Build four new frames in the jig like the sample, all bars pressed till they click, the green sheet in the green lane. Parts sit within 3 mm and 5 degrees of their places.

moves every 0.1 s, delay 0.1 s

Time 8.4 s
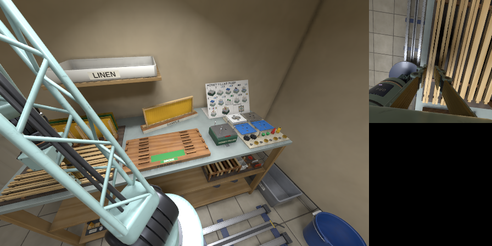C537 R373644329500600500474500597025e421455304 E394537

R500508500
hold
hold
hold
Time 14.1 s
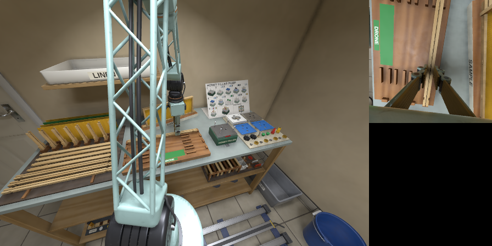C537 R490642414500600500474500597021e484460349 E394537

hold
hold
R500501500
hold
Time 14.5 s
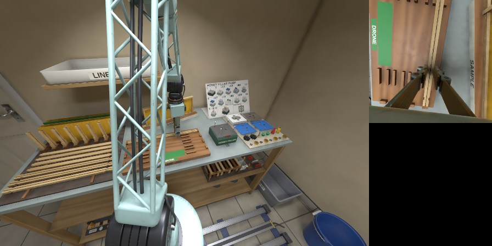C537 R490644414500600500474500597021e484460350 E394537

hold
R500500500
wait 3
R500500500500500500510
R500500500500500500504
hold
hold
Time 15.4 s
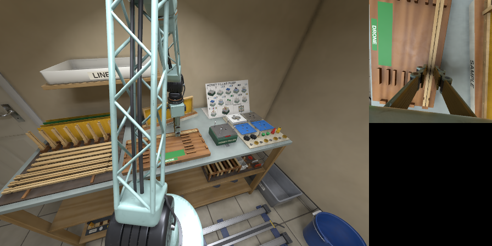C537 R490644414500600500474500597025e484460350 E394537

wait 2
R500492500
R498484497
R493481488
R487487477
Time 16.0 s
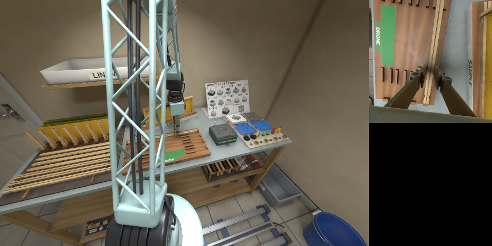C537 R489640413500600500474500597025e483459347 E394537

R477492466
R466496460
R457499461
R452500466
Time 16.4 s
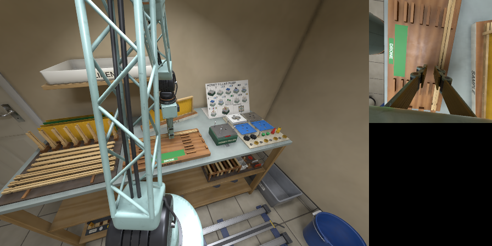C537 R478637399501600501474499597025e479454336 E394537

R449500470
R447500473
R447501473
R447501473
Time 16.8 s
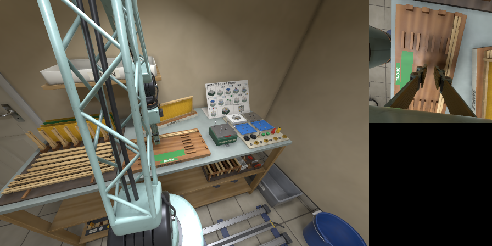C537 R457637387502600501474499597025e468451327 E394537

R448500472
R450501472
R450501472
R450501472
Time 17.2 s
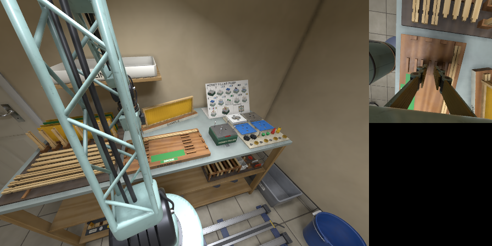C537 R439637377503600502474499597025e459450321 E394537

R450501472
R450502473
R450502473
R449502473
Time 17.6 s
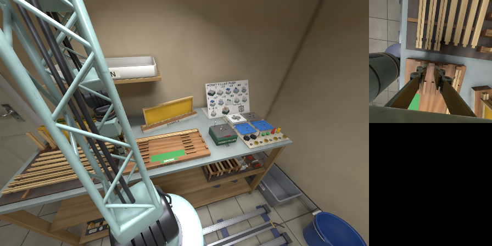C537 R416637364502600502474499597025e449450316 E394537

R449501472
R448501472
R447502472
R447502471
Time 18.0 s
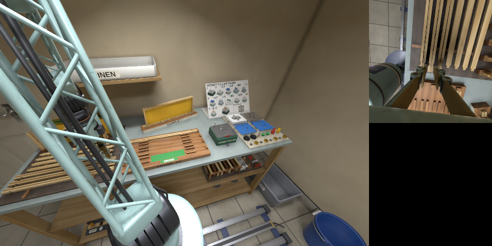C537 R395638353502600502474499597025e439451312 E394537

R448502472
R452502474
R459503479
R467504482
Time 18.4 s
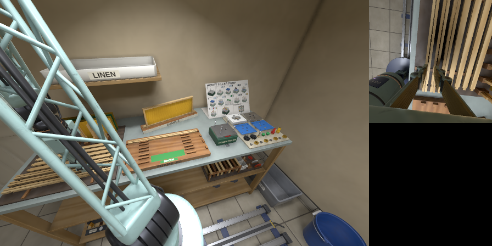C537 R377638343502600502474499597025e428453308 E394537

R476504487
R484506492
R492505497
R497503499
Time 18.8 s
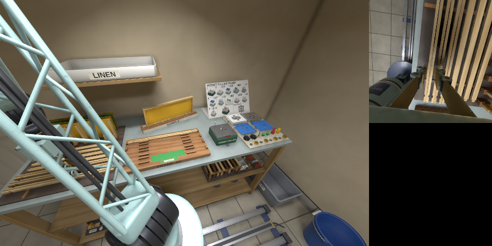C537 R366640337501600501474499597025e421455306 E394537

hold
hold
hold
R499501500
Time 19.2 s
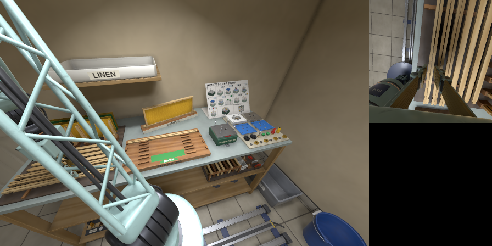C537 R366641336500600500474500597025e421456307 E394537

R500505498
R500509495
R501510495
R501508497
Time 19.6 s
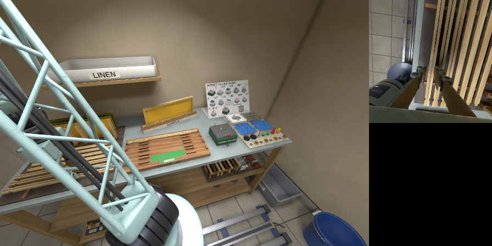C537 R366643335500600500474500597025e419456307 E394537

R501507499
R500505499
R500503498
R501502496
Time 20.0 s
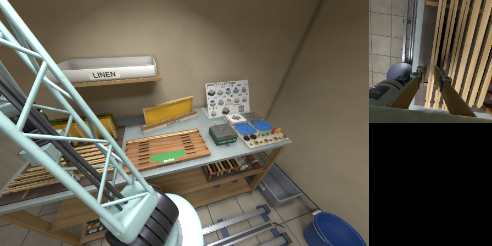C537 R366645335500600500474500597025e417457308 E394537

R501499496
R501496498
R499495504
R498496508
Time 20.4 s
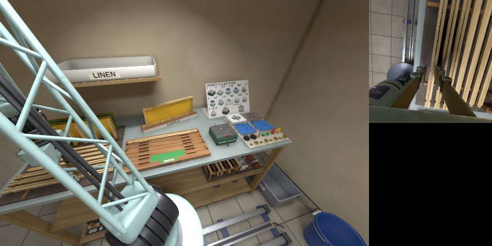C537 R367644334500600500474500597025e418457307 E394537

R498498507
R499500503
hold
hold
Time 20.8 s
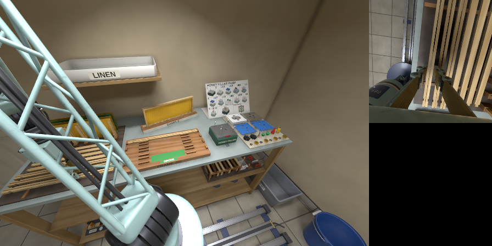C537 R366644336500600500474500597025e418457308 E394537

hold
R500504500
R500508500500501500500
R500510500
R500508500
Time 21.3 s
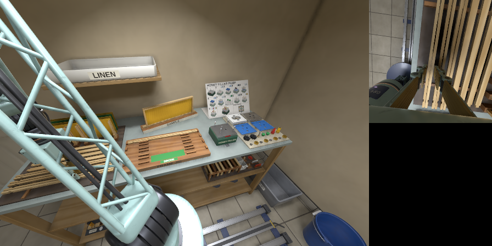C537 R366645336500600500474500597025e417458309 E394537

R500504500
hold
hold
R500500500500500500485
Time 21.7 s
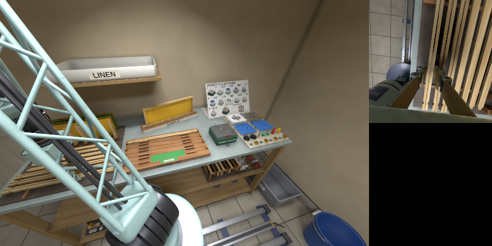C537 R366647336500600500475500597025e415459310 E394537

hold
hold
hold
hold
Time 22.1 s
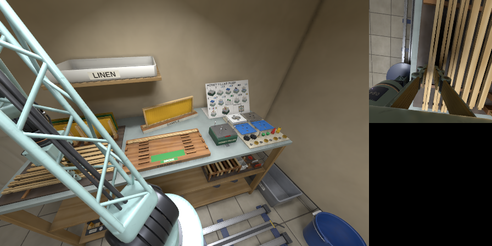C537 R366647336500600500475500597021e415459310 E394537

hold
R500495500
R500486500
R500484500
R500491500
R500499500
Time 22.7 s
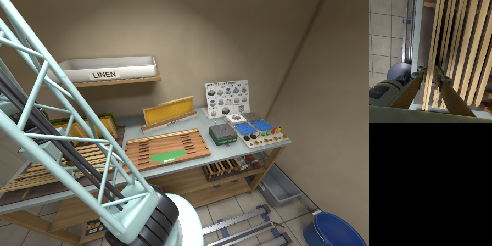C537 R366644336500600500475500597021e418457308 E394537

hold
hold
R509494505
R519488511
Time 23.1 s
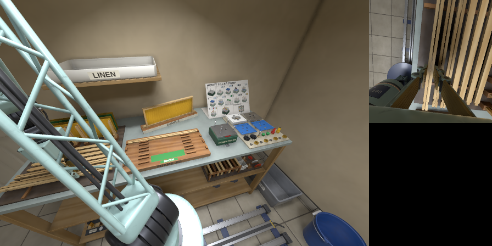C537 R366643336500600500475500597021e419456308 E394537

R532483517
R541483521
R547485525
R549489526
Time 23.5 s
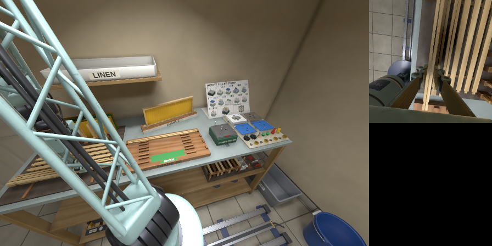C537 R377637342498600499475501597021e431452308 E394537

R550495526
R551498525
R551500526
R552501526
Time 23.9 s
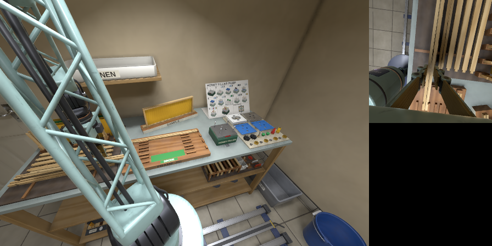C537 R395634352497600498475501597021e444449310 E394537

R551502526
R551502526
R550501525
R550501524
